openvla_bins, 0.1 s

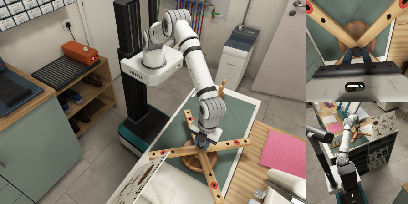R 200 177 829, 1 70 71, 83 39 -40, 30. Base. Camera 820, -2 -70 -71

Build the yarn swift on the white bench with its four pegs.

128 128 128 128 157 157 0 128 128 128
